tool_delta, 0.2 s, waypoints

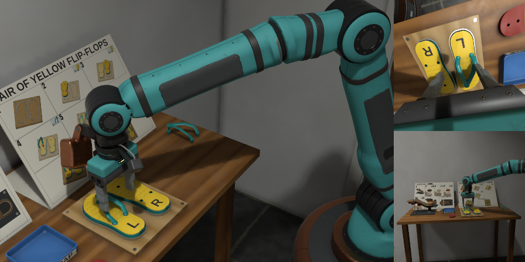R -173 754 850, 0 100 -1, -57 0 -82, 74. Camera 827, 0 56 83, 100 -1 0

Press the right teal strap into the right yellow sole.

R490441484500499500500
